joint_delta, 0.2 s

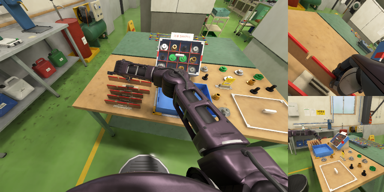R joints 83 -4 -96 59 48 -73 83, 620 102 74, 4 -1 -100, 98 -18 4, 0, tips 12 35 103, 20 45 105, 4 45 105, -8 33 50, -18 33 45. Torso joints 635. Base. Head 0 52. Camera 127 0 530, 62 0 -79, 0 -100 0

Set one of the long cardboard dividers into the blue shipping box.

R555583493622541468518500t506530481i496483491m499483489r500500499l500500499 T499 B500500500 E500499
